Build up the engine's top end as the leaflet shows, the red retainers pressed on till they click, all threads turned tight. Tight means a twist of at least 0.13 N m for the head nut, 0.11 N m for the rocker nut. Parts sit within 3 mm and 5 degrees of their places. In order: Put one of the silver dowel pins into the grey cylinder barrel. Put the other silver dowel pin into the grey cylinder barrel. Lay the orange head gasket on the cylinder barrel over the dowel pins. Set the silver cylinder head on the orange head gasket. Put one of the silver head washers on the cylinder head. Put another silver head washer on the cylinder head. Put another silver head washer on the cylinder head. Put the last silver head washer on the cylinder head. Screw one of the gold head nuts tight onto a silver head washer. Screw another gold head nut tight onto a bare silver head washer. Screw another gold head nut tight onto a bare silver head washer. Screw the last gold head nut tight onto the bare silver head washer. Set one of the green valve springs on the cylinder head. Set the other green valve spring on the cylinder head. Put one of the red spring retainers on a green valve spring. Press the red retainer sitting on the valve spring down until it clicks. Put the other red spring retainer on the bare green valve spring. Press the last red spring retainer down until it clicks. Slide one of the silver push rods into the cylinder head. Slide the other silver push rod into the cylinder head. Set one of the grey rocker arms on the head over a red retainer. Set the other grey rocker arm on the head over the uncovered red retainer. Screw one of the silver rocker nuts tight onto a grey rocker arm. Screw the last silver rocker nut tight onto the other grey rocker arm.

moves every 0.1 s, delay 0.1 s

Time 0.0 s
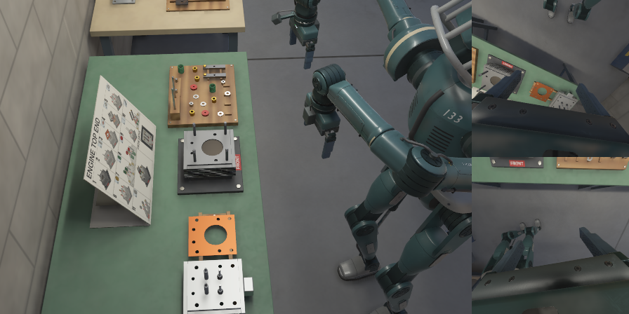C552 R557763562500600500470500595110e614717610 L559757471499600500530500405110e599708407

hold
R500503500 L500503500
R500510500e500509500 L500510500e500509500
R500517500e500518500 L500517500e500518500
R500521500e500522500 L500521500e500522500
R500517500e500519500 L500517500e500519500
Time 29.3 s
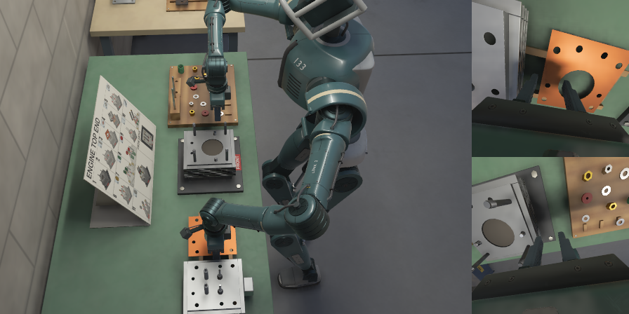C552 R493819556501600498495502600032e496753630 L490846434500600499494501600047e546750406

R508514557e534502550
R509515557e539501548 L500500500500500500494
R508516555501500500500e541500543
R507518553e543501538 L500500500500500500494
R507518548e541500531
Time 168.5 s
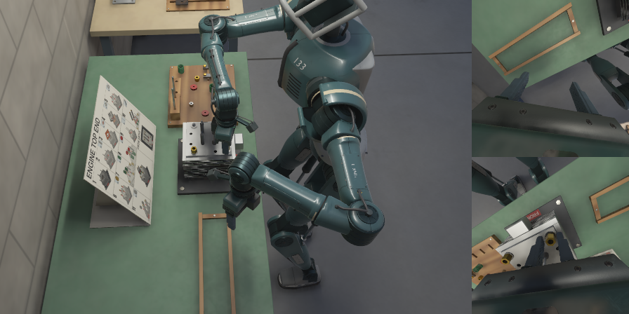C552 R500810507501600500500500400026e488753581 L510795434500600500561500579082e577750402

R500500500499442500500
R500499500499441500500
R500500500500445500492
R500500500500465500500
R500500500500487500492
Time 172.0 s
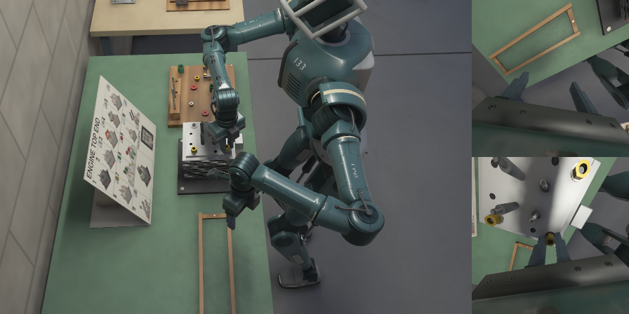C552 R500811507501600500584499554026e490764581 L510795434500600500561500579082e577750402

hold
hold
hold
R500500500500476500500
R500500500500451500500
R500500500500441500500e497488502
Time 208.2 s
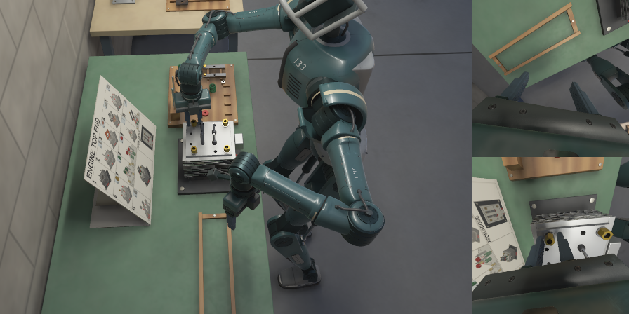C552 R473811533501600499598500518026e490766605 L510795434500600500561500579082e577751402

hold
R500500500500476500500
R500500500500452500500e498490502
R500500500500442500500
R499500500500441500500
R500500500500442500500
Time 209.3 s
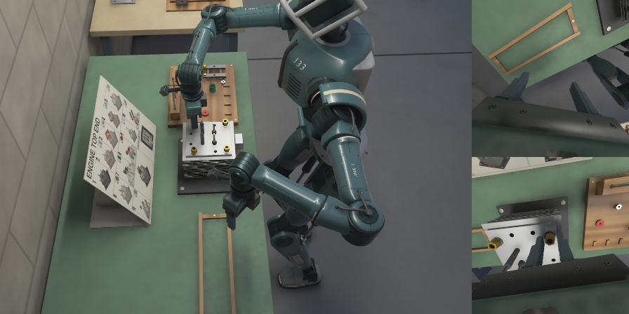C552 R473811533501600499463501593026e489760606 L510795434500600500561500579082e577751402

R500500500500442500500
R499500500500441500500
R499500500500441500500e499492501
R500500500500442500500
R500499500500441500500
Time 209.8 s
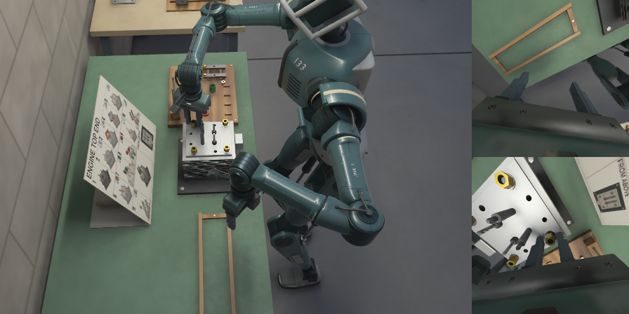C552 R472811533501600499401501510026e489757607 L510795434500600500561500579082e577750402

R500500500500441500500
R500500500500441500500
R500500500500441500500
R500500499500441501500e499494499
R500500499500442501500
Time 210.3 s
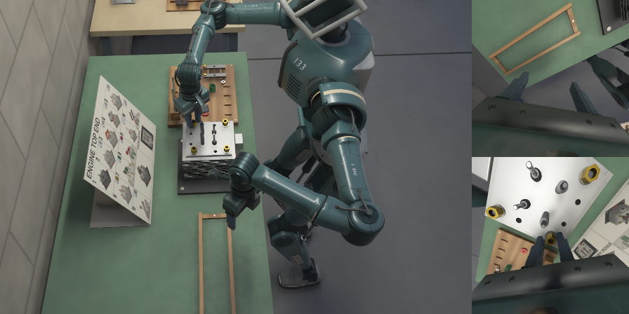C552 R472811533501600499444500417026e489756606 L510795434500600500561500579082e577751402

R500500500500441500500
R500500500500441500500
R500500500500442500500
R500500500500445500492e500496501
R500500500500465500500
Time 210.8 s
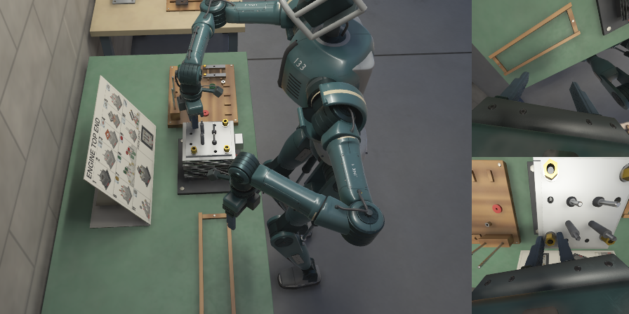C552 R473811533501600499548499412026e488754606 L510795434500600500561500579082e577750402

R500500500500487500492
R500500500500498500492
hold
hold
R500500500500504500493
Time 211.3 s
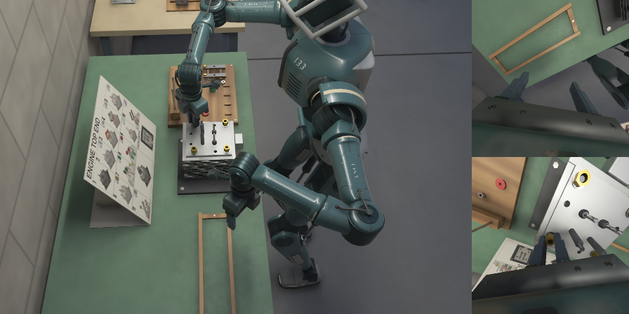C552 R473811533501600499565499424016e488754606 L510795434500600500561500579082e577750402

R500500500500524500500
R500500500500546500500
R500500500500557500500e500502500
R500500500500559500500
R500500500500559500500
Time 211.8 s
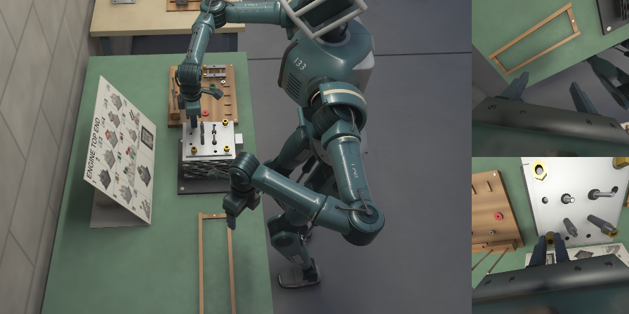C552 R473811533501600499492499400016e488755606 L510795434500600500561500579082e577750402

R500500500500559500500e500501500
R500500500500559500500
R500500501500559500500
R500500501500559500500
R500500501500559500500e500502499
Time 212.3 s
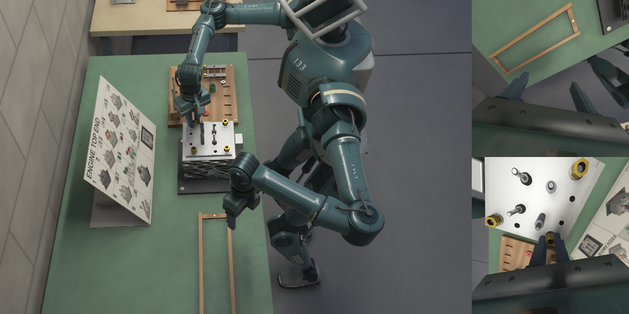C552 R472811533501600499408500461016e489757606 L510795434500600500561500579082e577751402

R500500501500558500500
R501500501500560500500
R501500501500559500500
R501500500500559500500e501504501
R501500500500559499500
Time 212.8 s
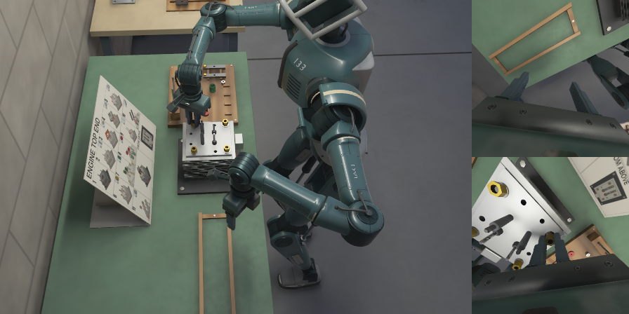C552 R472811533501600499423501564016e489759606 L509795434500600500561500579082e577751402

R501500500500558499500
R501500500500559500500e501504501
R501500500500559500500
R501500500500559500500
R501500500500558500500
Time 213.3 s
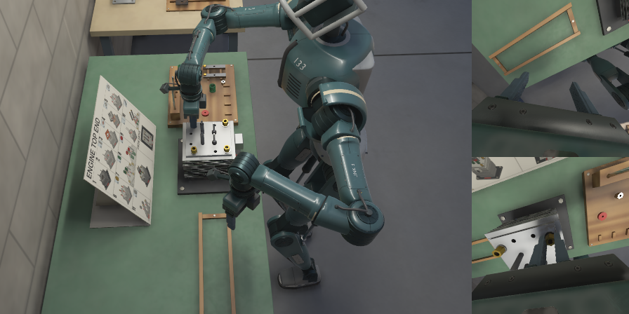C552 R472811533501600499521501598016e489762606 L509795434500600500561500579082e577750402

R501500500500559500500e501505500
R501500500500559500500
R501500500500559499500
R501500500500555500510
R501500500500535500500e501503501
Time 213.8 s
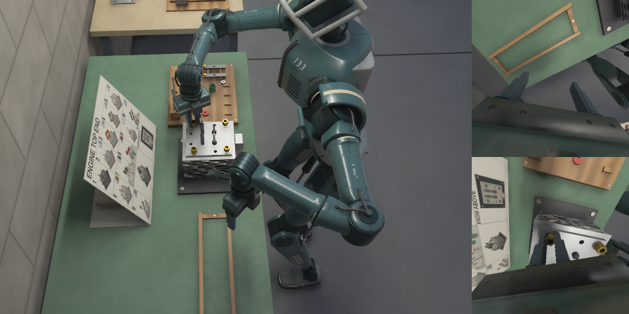C552 R472811533501600499596500529021e490766605 L510795434500600500561500579082e577751402

hold
hold
R500500500500500500500
hold
hold
R500500500500476500500
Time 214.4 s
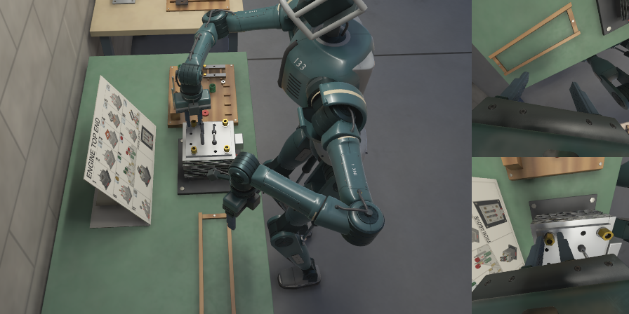C552 R473811533501600499598500518026e490766605 L510795434500600500561500579082e577751402

R500500500500452500500
R499500500500441500500
R499500500500441500500e498491501
R500500500500441500500
R500500500500442500500
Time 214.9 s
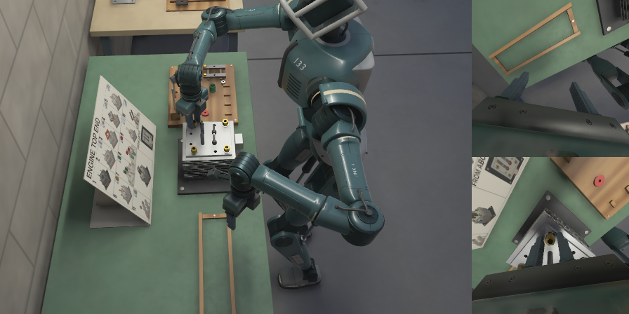C552 R473811533501600499538501592026e490762606 L510795434500600500561500579082e577751402

R500500500500441500500
R500500500500441500500
R500500500500441500500e499492502
R500500500500441500500
R500500500500441500500
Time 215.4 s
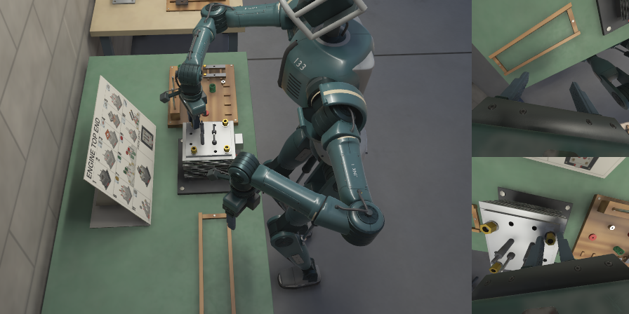C552 R473811533501600499435501576026e489759606 L510795434500600500561500579082e577750402

R500500501500441500500
R500500500500441500500
R500500500500442500500
R500500500500441500500e499493500
R499500500500441500500
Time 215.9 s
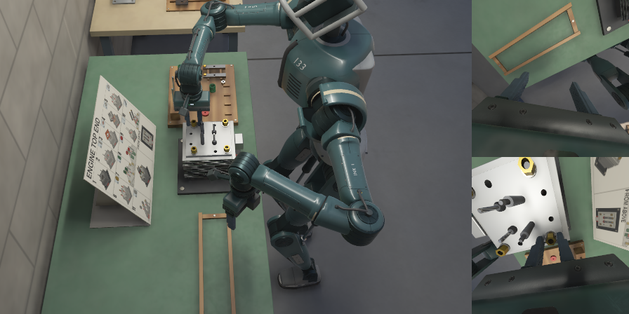C552 R473811533501600499402501478026e489757607 L510795434500600500561500579082e577750402

R500500500500441500500
R500499499500441500500
R500499500500441500500
R500500500500441500500e499493500
R500501500500440500500
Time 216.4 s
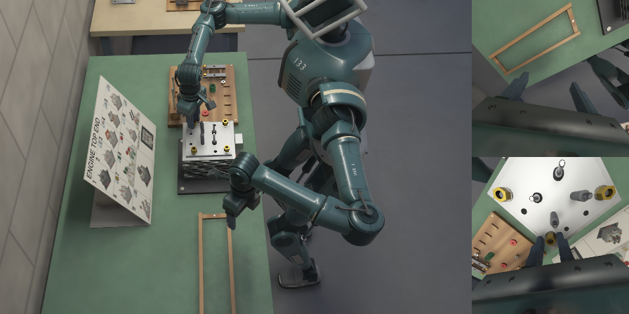C552 R473811533501600499474500403026e488755606 L510795434500600500561500579082e577751402

R500500500500441500500
R500500500499442500500
R500500500499445500492
R500500500500465500500
R500500500500487500500
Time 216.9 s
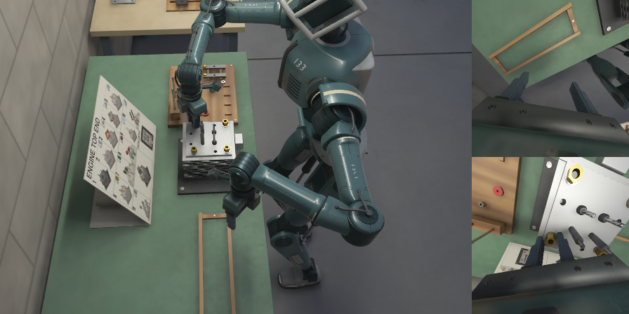C552 R473811533501600499563499423026e488754606 L510795434500600500561500579082e577751402

R500500500
hold
R500500500500500500492
hold
R500500500500500500492
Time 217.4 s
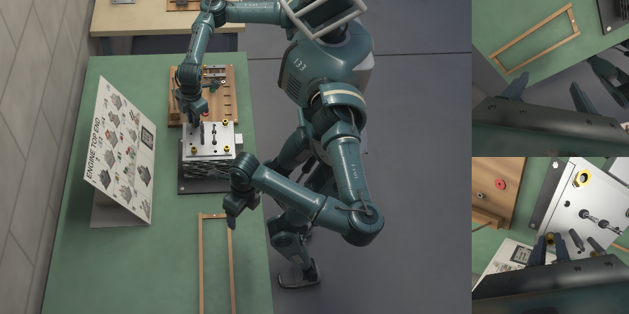C552 R473811533501600499565498424018e488754607 L510795434500600500561500579082e577751402

R500500500500504500500
R500500500500524500500e500498500
R500500500500546500500
R500500500500557500493
R500500500500559500500
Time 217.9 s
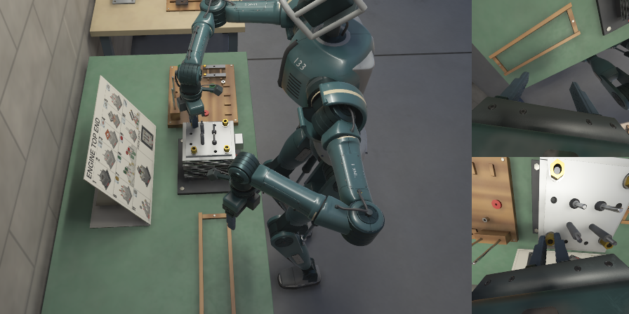C552 R473811533501600499515499401016e488755607 L510795434500600500561500579082e577750402

R500500500500560500500e500501500
R500500500500559500500
R500500501500559500500
R500500501500559500500
R500500501500559499500e500502499
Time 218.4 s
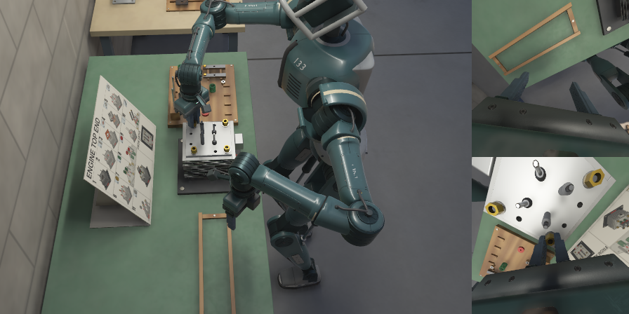C552 R472811533500600499419500442016e489757607 L510795434500600500561500579082e577751402

R500500501500559499500
R500500501500559500500
R501500501500560500500
R501500501500559500500e500503498
R501500500500559499500
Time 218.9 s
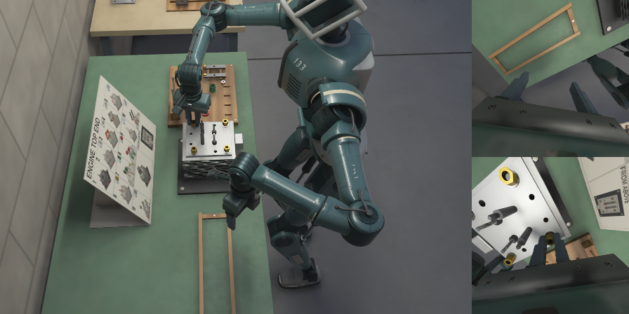C552 R472811533500600499411501545016e489759607 L509795434500600500561500579082e577751402

R501500500500559499500
R501500500500558499500
R501500500500559499500e501504500
R501500500500558499500
R501500500500559499500
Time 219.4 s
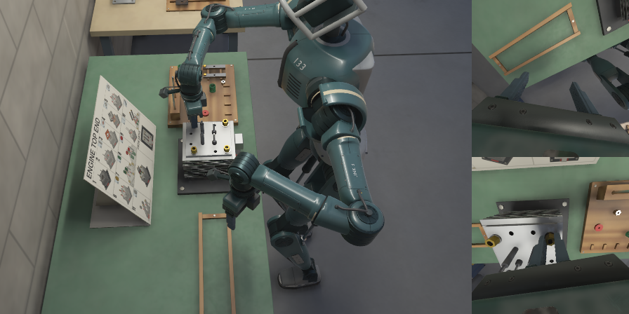C552 R472811533500600499499501600016e489761606 L509795434500600500561500579082e577750402

R501500500500559499500
R501500500500559499500e501505500
R501500500500559500500
R501500500500560500500
R501500500500556500510
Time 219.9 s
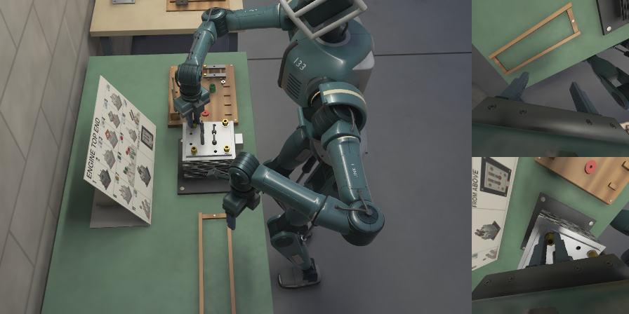C552 R472811533501600499588500547016e490765606 L509795434500600500561500579082e577750402

R501500500500534500500e501504500
R501500500500512500500
hold
hold
R500500500500500500500
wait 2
R500500500500477500500
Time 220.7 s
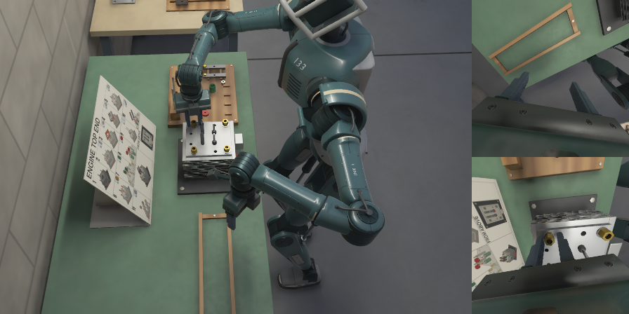C552 R473811533501600499598500518026e490766605 L510795434500600500561500579082e577750402

R500500500500454500500
R499500500500444500500e498491502
R499500500500443500500
R500500500500444500500
R500500500500444500500
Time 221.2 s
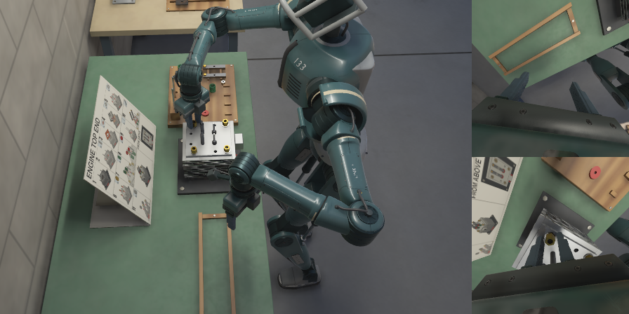C552 R473811533501600499551500586026e490763606 L510795434500600500561500579082e577751402

R500500500500444500500
R500500500500443500500e499492502
R500500500500444500500
R500500500500443500500
R500500500500444500500
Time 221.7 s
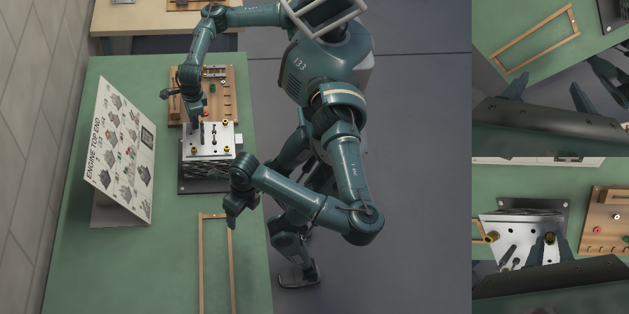C552 R473811533501600499451501587026e489760606 L510795434500600500561500579082e577750402

R500500501500443500500
R500500501500443500500
R500500500500443500500e499493501
R499500499500444500500
R499499500500444500500
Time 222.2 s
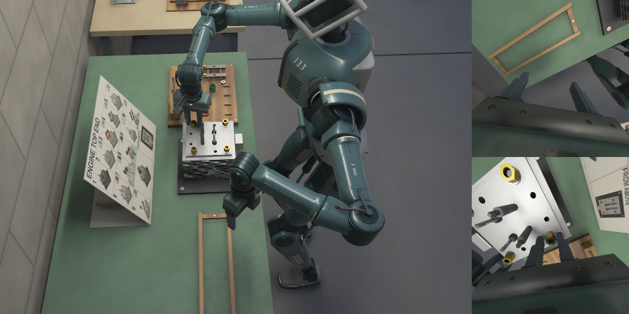C552 R473811533501600499400501501026e489757607 L510795434500600500561500579082e577751402

R500500500500443500500
R500500500500443500500
R500500500500444500500e499493499
R500500500500447500492
R500500500500467500500
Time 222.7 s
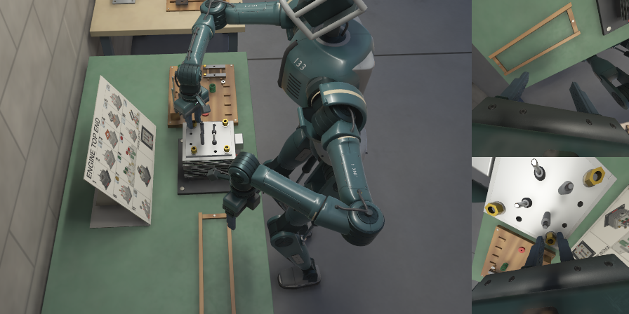C552 R472811533501600499448500414026e488755606 L510795434500600500561500579082e577750402

R500500500500488500492
R500500500500498500492
hold
hold
R500500500500504500493
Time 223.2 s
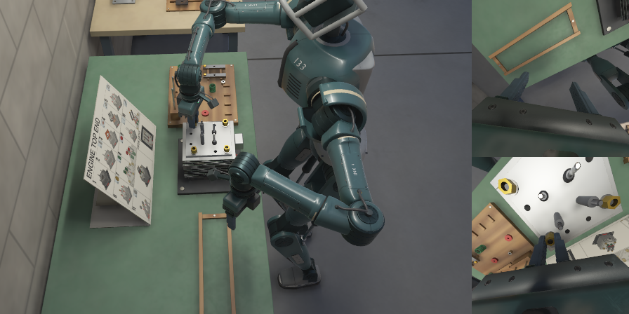C552 R472811533501600499467500406016e488755606 L510795434500600500561500579082e577750402

R500500500500523500500
R500500500500542500500
R500500500500552500500
R501500500500554500500e500501500
R501500500500555500500
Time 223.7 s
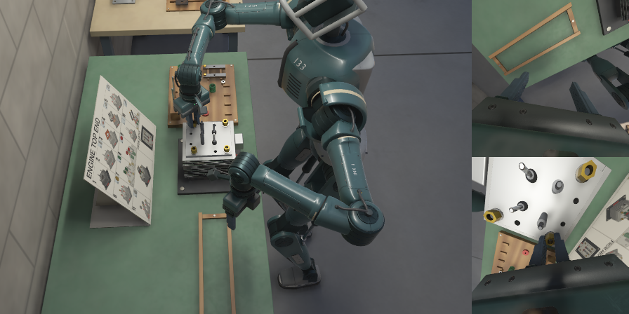C552 R472811533501600499413500451016e489756606 L510795434500600500561500579082e577751402

R501500500500554500500
R501500500500554500500
R501500500500554500500
R501500500500553500500e500501499
R501500500500554500500
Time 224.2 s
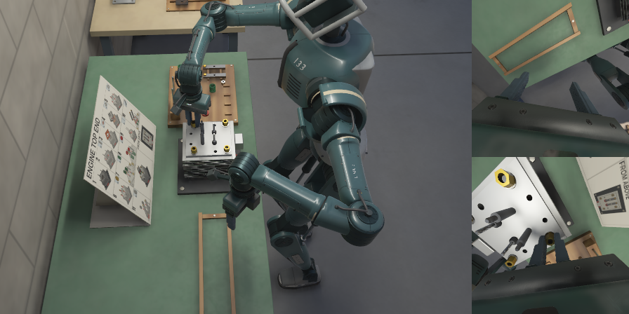C552 R472811533501600499412501547016e489759606 L509795434500600500561500579082e577751402

R501500500500554500500
R501500500500554500500
R501500500500554499500
R501500500500554499500e500503498
R501500500500555500500
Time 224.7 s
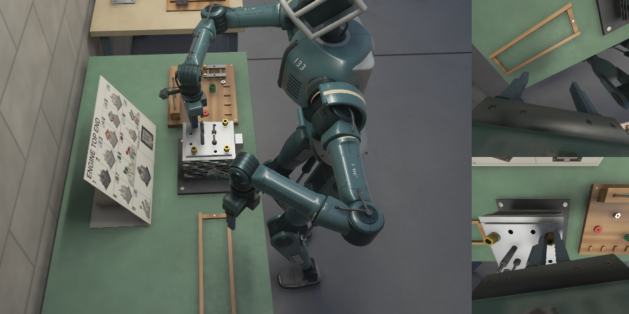C552 R472812533501600499493501600016e489761606 L510795434500600500561500579082e577751402

R501500500500554500500
R501500500500554499500
R501500500500554499500
R501500500500554500500e501504499
R501500500500550500500
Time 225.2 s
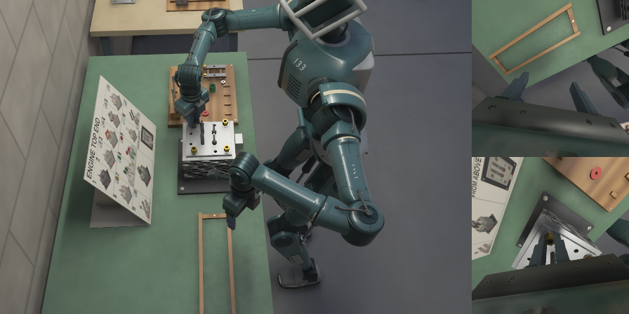C552 R472812533501600499580500560016e490764606 L509795434500600500561500579082e577751402

R501500500500533500500
hold
hold
hold
R501500500500501500510
hold
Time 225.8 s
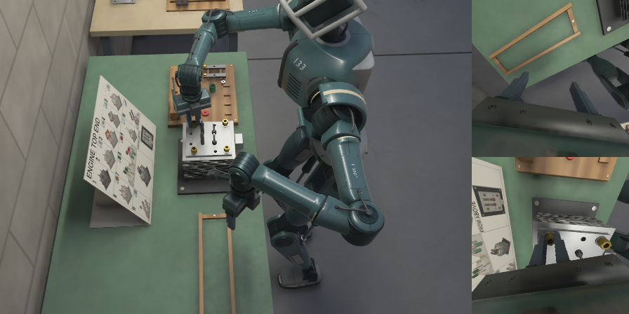C552 R472812533500600499593500536016e490765606 L509795434500600500561500579082e577750402

hold
hold
R499495501
R499486501
R498481511500499500510
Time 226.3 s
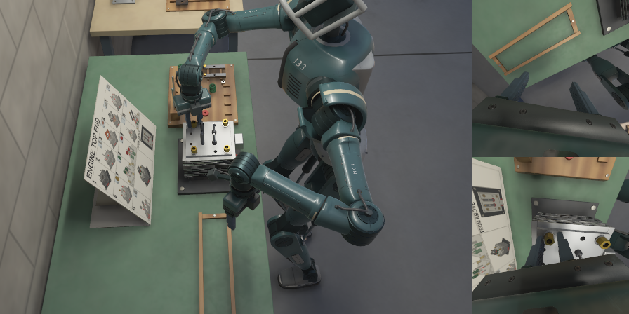C552 R473810533501600499594500535026e490764606 L510795434500600500561500579082e577750402

R494484528500497499500
R491489544500495499500
R489492555500493500500e512491546
R488494559500491500500
R488496560500491500500
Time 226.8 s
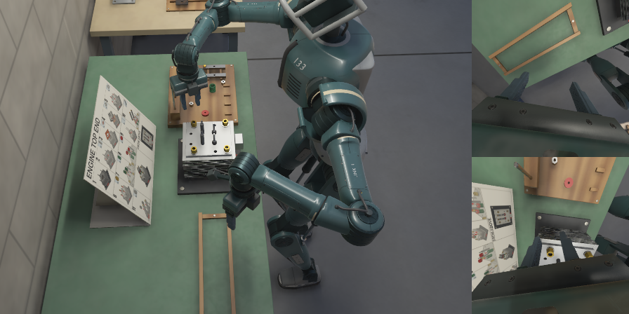C552 R469803554501600499590500543036e495760626 L510795434500600500561500579082e577751402

R488498560500491500500
R488499560500491500500
R488501560501490500500
R488504559501491500500
R488507559500491500500
